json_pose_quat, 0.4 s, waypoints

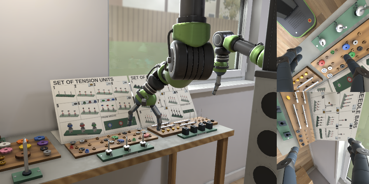R 456 -266 256, 69 -8 -72, 72 4 69, 126, tips 0 -75 146, 12 74 147, -12 74 147. L 402 147 99, 2 2 -100, 68 73 3, 111, tips 0 65 146, 12 -63 147, -12 -63 147. Base. Camera -420 669 423, 84 -50 -19, -51 -86 2
{"right": {"position": [0.456, -0.266, 0.256], "rotation": [0.295, 0.655, 0.656, 0.231], "gripper": 0.126, "thumb": [0.000, -0.075, 0.146], "index": [0.012, 0.074, 0.147], "middle": [-0.012, 0.074, 0.147]}, "left": {"position": [0.402, 0.147, 0.099], "rotation": [0.006, 0.365, 0.931, 0.016], "gripper": 0.111, "thumb": [0.000, 0.065, 0.146], "index": [0.012, -0.063, 0.147], "middle": [-0.012, -0.063, 0.147]}, "base": [0.000, 0.000, 0.000]}

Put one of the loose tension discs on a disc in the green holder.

{"right": {"position": [0.457, -0.267, 0.256]}, "left": {"position": [0.481, 0.095, 0.085], "rotation": [-0.002, 0.385, 0.923, -0.006], "gripper": 0.082, "thumb": [0.000, 0.049, 0.146], "index": [0.012, -0.045, 0.147], "middle": [-0.012, -0.047, 0.147]}}
